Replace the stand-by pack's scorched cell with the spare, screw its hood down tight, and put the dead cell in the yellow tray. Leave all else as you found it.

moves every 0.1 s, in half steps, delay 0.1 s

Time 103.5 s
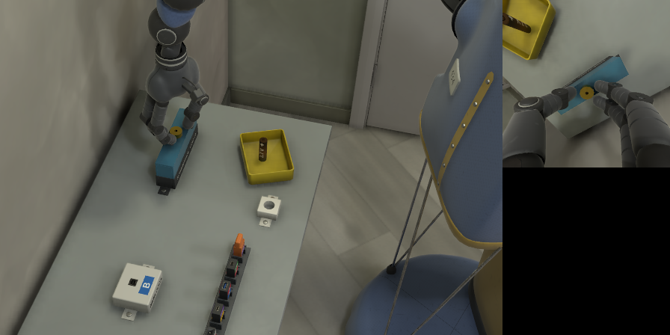C548 R466804552500600500427500431032t500471676i515525678m485525678e502689653

R503500503500402500500e499486484
R503500503500400500500
R503498501500402500500e500484479
R503500501500402500500
R501498502500402500500e498484480
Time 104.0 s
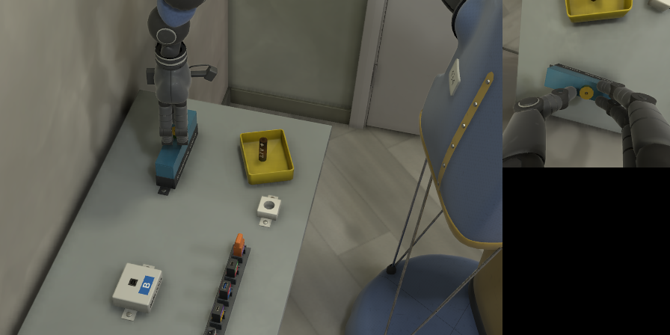C548 R466804553500600500510500401034t500471676i515528678m485528678e504684651

R501498502498404501500
R503498501498408501500e492504490
R503502503500408500500
R501500502500406500500
R501500502500402500500e499486477
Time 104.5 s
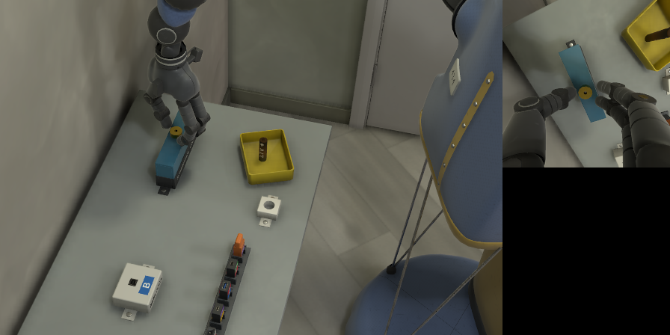C548 R466804553501600500583500444034t500471676i515528678m485528678e505680650

R503498501501400502500
R503498501499402503500e501482479
R503498501498402501500
R503498501500402500500
R503500501500402500500e500484475
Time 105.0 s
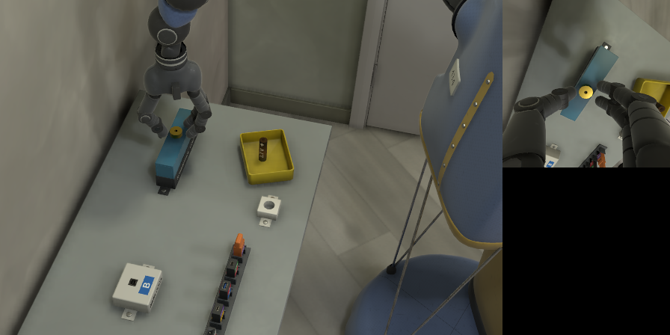C548 R466804553500600500595500532034t500471676i515528678m485528678e508674647

R501500502500400500500
R501498504500402500500
R503498503500400500500e500484475
R503500501498402501500
R503498501498402501500e502482474
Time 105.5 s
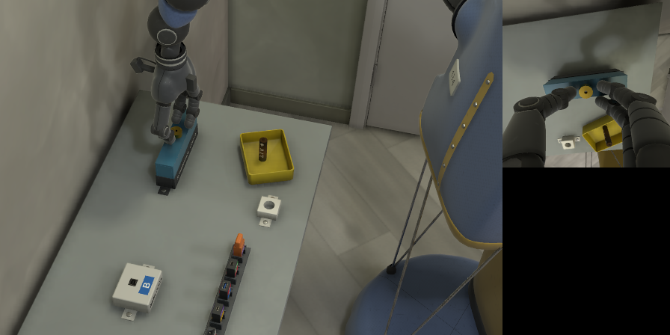C548 R466804553500600501533499594034t500471676i515528678m485528678e510668643

R503500501500402500500
R503500501500400500500
R503500501498402501500e501484472
R501498504498402501500
R501498504500402500500
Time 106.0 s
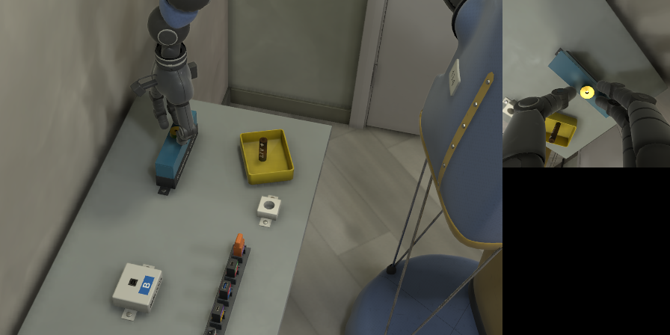C548 R466804552500600500453500588034t500471676i515528678m485528678e513662639

R503498501500402500500
R503500501500404500500e502484466
R501500504498434501500
R501498502498472501500
hold
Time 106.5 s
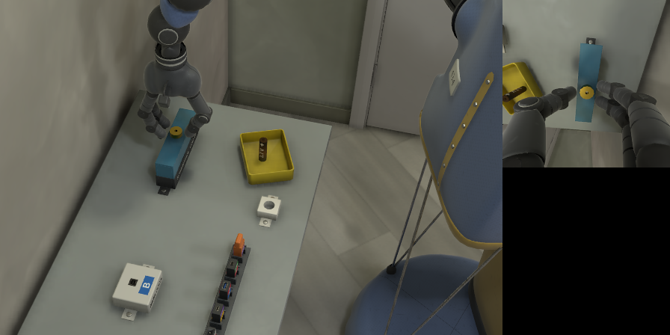C548 R466804552500600500402500518034t500471676i515528678m485528678e517656634

hold
R503504501t500502500i500497500m500497500e482516491
R503506501t500504500i500494500m500494500e478524497
Rt500504500e480524496
R501502504t500504501i500494500m500494500
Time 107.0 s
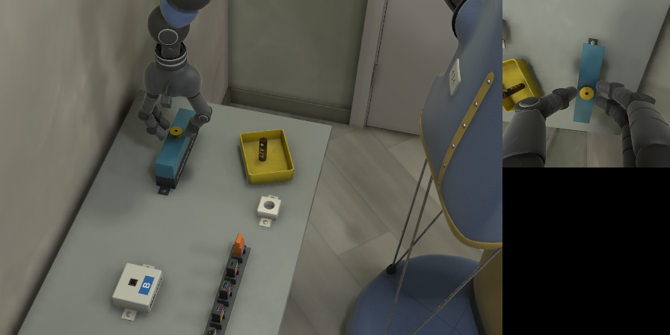C548 R466805552500600500401500515030t500473676i515525678m485525678e516657635

Rt500504501i500494500m500494500
Rt500505500i500494500m500494500
Rt500500499i500494500m500494500
Ri500494500m500494500
Rt500504499i500498499m500498499
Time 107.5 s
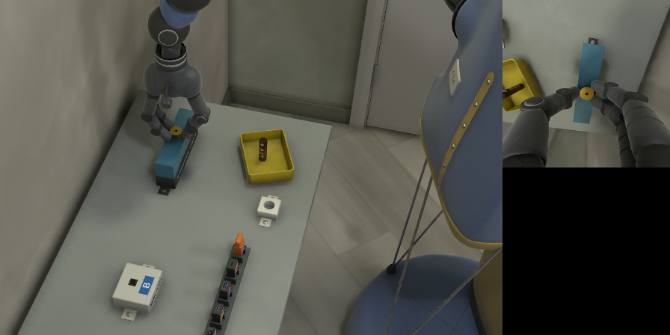C548 R466805553500600500401500515018t500478677i515517678m485518679e515658636

R504500501500506500500t500509498i500497498m500497498e484518495
R504500501500540500500t500513496i500495497m500494497e468548519
R503500501500578500500i500493497m500492497
R501500504500598500500i500492497m500491496
R501498504500600500500
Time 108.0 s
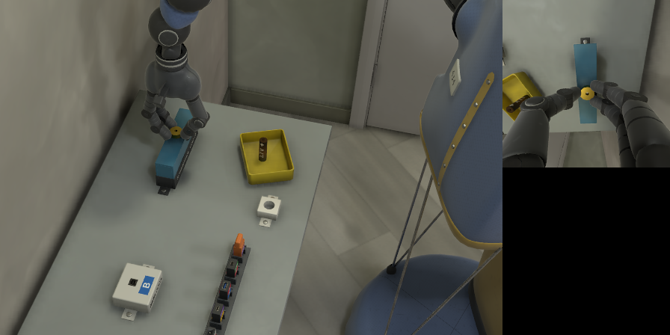C548 R466805552500600500406500534015t500479676i515516678m485517678e512664640

R501498504500602500500m500492497
R501500504500600500500e479532500
R503498503500600500500
R503498503502602499500
R503500503500602500500e479532499
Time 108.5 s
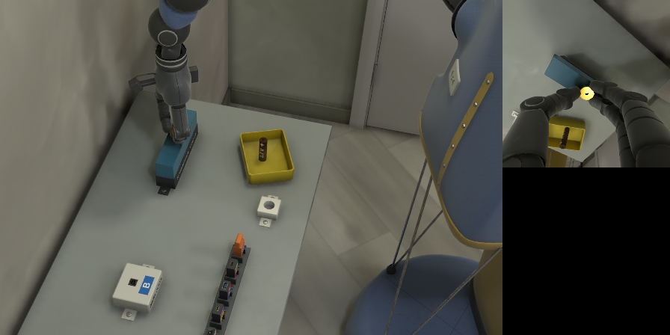C548 R466805552500600500480500598014t500479677i515515678m485516678e509671645

R503498503500600500500
R503498503500600500500
R503500503499600498500e480532498
R503498503500600500500
R505498503500600500500e484526497
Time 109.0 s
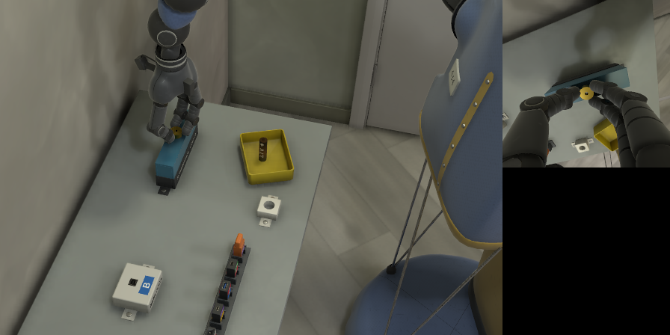C548 R466805552500600500559500581014t500478677i515515678m485515678e506678649

R505498503500600500500
R505498503500600500500i500495498m500495498
R505500503499600498500e482530495
R504498501499600498500
R504498501500602500500e484526495
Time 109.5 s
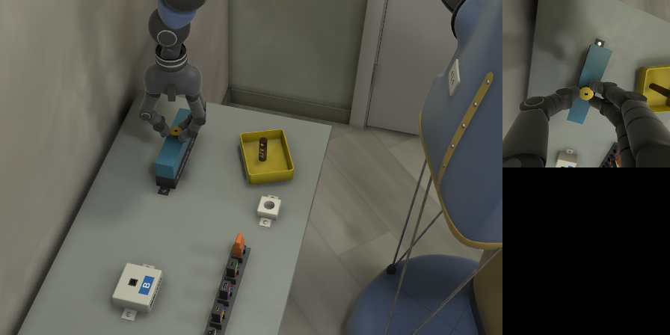C548 R466805553500600500600500493014t500478677i515515678m485515678e504683651

R504498501500600500500
R504498501499600498500e485526494
R503498501499600498500
R504498501500600500500e485524494
R504498501500600500500
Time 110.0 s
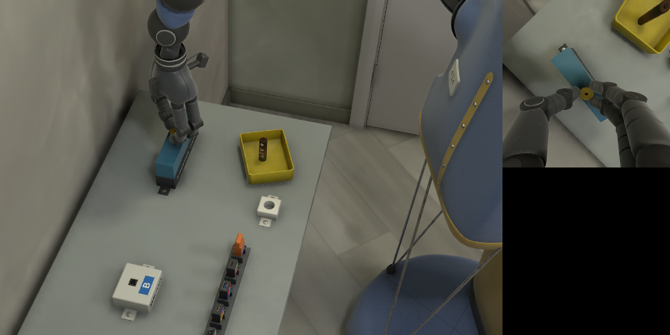C548 R466805553500600500554500416014t500478677i515515678m485516678e503689653

R504498501500600500500e485524494
R503498501500600500500
R503498501500600500500e487522494
R502498499500596500500
R502498499500596500500
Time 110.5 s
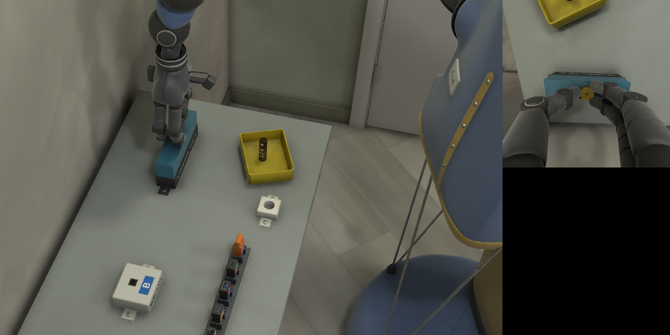C548 R466805553500600500465500406014t500479676i515515678m485516678e501694654

R503498501498596501500e488524495
R503498501498596501500
R503498501500594500500e489518493
R501498502500590500500e485532494
R501498502500568500500e482544497
